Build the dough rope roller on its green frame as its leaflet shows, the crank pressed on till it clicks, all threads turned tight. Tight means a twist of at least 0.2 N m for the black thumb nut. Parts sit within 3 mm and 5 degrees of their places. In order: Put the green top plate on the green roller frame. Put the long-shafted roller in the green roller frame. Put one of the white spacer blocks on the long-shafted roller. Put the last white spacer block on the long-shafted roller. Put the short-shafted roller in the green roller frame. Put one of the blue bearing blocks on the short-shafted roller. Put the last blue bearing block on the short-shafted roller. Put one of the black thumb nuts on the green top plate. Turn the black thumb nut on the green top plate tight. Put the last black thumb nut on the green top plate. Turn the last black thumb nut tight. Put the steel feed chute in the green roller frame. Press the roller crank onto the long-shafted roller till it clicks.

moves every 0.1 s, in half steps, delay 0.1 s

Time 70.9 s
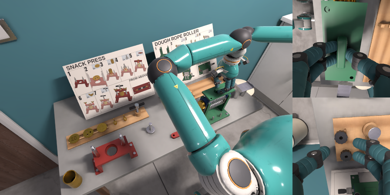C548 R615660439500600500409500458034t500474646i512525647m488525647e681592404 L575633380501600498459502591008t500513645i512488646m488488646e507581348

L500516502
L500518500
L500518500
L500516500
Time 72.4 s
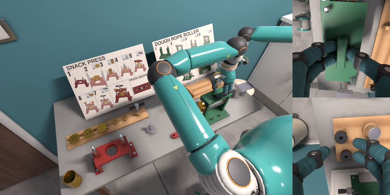C548 R615661439500600500409500458034t500474646i512525647m488525647e681592404 L575640380501600498458502591014t500516645i512485647m488485647e507585350

Lt500505500i500495500
Lm500498500
hold
R500512498 L498486500
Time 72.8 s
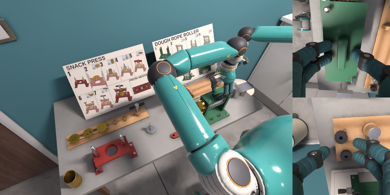C548 R615660439500600500409500458034t500474646i512525647m488525647e681592404 L575640380501600498458502591028t500523645i512478647m488478647e507585350

R501532498 L496458499
R501546498 L481446488
R500548498 L451456471
R498544499 L427474459
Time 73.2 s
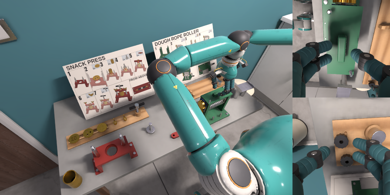C548 R615666438500600500409500458034t500474646i512525647m488525647e681594405 L573633379501600498458502591028t500523645i512478647m488478647e506581348

R498536500 L416486453e426494438
R500524500 L413492452e426496430
L413494452500500502500
L415496450
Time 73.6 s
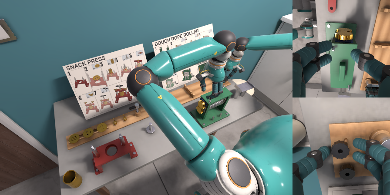C548 R615674438500600500409500458034t500474646i512525647m488525647e680597406 L556629370501600498458502591028t500523645i512478647m488478647e490580335

L413496450
L413494452
L415494451
L415494451
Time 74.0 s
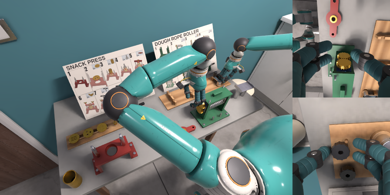C548 R615675438500600500409500458034t500474646i512525647m488525647e680597405 L537628359501600499458502591028t500523645i512478647m488478647e476582317

L413494452
L413494450
L415494451e484504397
L423496456
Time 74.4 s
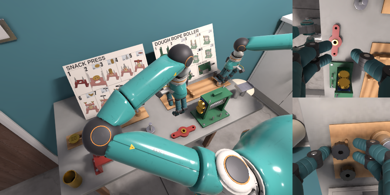C548 R615674438500600500409500458034t500474646i512525647m488525647e680597405 L517626348501600498458502591028t500523645i512478647m488478647e468585295

L437496464
L459498477
L482498492
L496500499
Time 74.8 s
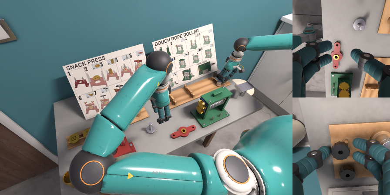C548 R615674438500600500409500458034t500474646i512525647m488525647e680597405 L504626340501600498459502591028t500523645i512478647m488478647e467586279

hold
hold
Rt500506500i500494500m500494500
hold
Rm500494500
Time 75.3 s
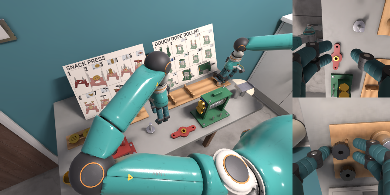C548 R615674438500600500409500458032t500475646i512525647m488524647e680597405 L503626340500600498458502591028t500523645i512478647m488478647e467586278

Rt500506500i500494500m500494500
Rt500506500i500494500m500494500
Rt500501500i500494500m500499500
Ri500497499m500499499
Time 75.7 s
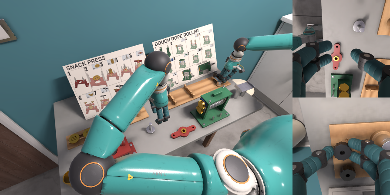C548 R615674438500600500409500458019t500481646i512517647m488519648e680597405 L503626340500600498458502591028t500523645i512478647m488478647e467586278

Rt500508497i500495498m500493497
Rt500515494i500491496m500488496
Rt500520492i500488495m500485495
R500484500t500518493
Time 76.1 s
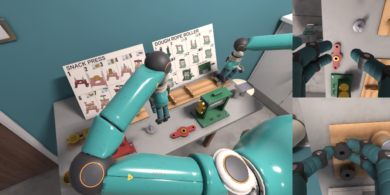C548 R615674438500600500409500458017t500482646i512516647m488518647e680597406 L503626340500600498458502591028t500523645i512478647m488478647e467586278

R500456500t500517493
R500430500500498500500
R500418498m500484494e502468491
R497414497500496500500e499462490
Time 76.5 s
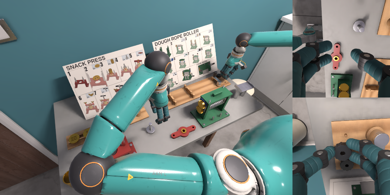C548 R615666438500600500409500458016t500483645i512515646m488518647e681595404 L503626340500600498458502591028t500523645i512478647m488478647e467586278

R496412493500492500500
R492412484500482498500
R483414475500470498500
R474422463500456500500
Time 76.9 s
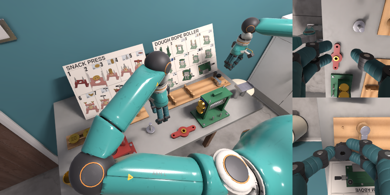C548 R614647436500600500413500451016t500483645i512515646m488518647e681587402 L503626340500600498458502591028t500523645i512478647m488478647e467586278

R465432451500442500500
R459448444500432500500e475476500
R457468439500428498500e472482503
R457482439500426498500e472490505
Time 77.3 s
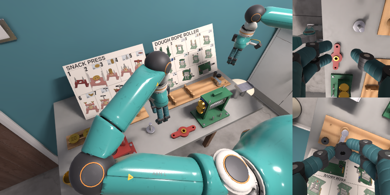C548 R606632426499600500440500420016t500483645i512515646m488518647e677582402 L503626340500600498458502591028t500523645i512478647m488478647e467586278

R456494439500426500500e471496507
R457498439500426500500e469496508
R457500437500424500500e465494507
R455500437500426500500
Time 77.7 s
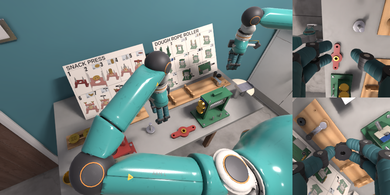C548 R596629411500600500500500400016t500483645i512515646m488518647e669580404 L503625340500600498458502591028t500523645i512478647m488478647e467586278

R456500439500426500500
R457500439500426500500
R457502439500426500500e452498506
R457500439500426500500e447496503
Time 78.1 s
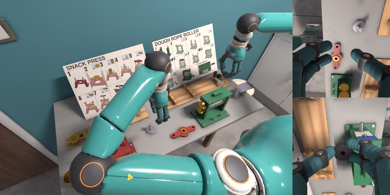C548 R587629399500600501548501412016t500483645i512515646m488518647e661580406 L503626340500600498458502591028t500523645i512478647m488478647e467586279

R456500439500426500500e447500503
R457502439500426498500e441504503
R457500439500426500500e438504499
R457500439498426500500e439504497
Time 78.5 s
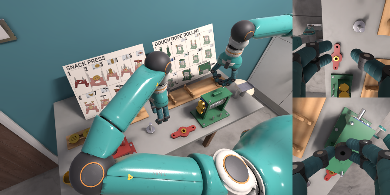C548 R577629386500600500587500452016t500483645i512515646m488518647e649580406 L503626340500600498458502591028t500523645i512478647m488478647e467586279

R457500439498426500500e434504492
R458500443500430500500e438504491
R462504450500438500500e442508490
R474506463500456500500
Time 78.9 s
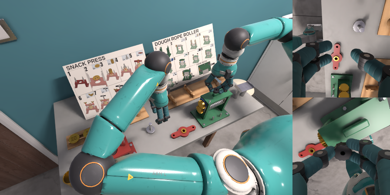C548 R568629373500600500600500505016t500483645i512515646m488518647e634581405 L503626340500600498458502591028t500523645i512478647m488478647e467586279

R490504484500480500500
hold
hold
hold
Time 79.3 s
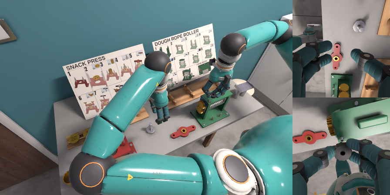C548 R564630368501600500597499525016t500483645i512515646m488518647e629582404 L503626340500600498458502591028t500523645i512478647m488478647e467586279

R500516500
R499532502500500502500
R499536502
R500528502
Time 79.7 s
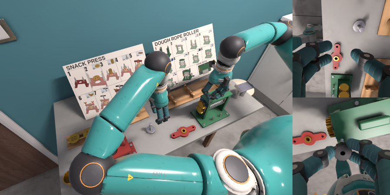C548 R564634368500600500597500525016t500483645i512515646m488518647e629584405 L503626340500600498458502591028t500523645i512478647m488478647e467586278

R500522500
R500518500
R500510500
R500504500
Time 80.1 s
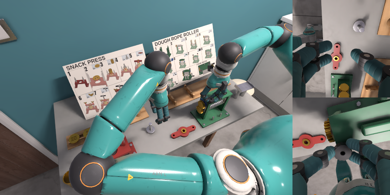C548 R564639369500600500597500525016t500483645i512515646m488518647e629587406 L503626340500600498458502591028t500523645i512478647m488478647e467586278

hold
hold
R500500500498522500500e506490499
R500500500498548500500
R500500500500578500500
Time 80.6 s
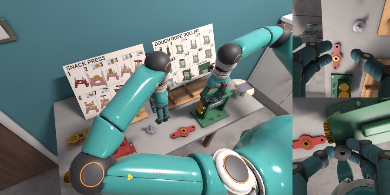C548 R564639369500600500598500519016t500483645i512515646m488518647e629586406 L503626340500600498458502591028t500523645i512478647m488478647e467586278

R500500500500602500500e504476493
R500500500498614500500
R500500500499616502500e510472491
R500500502500616500500
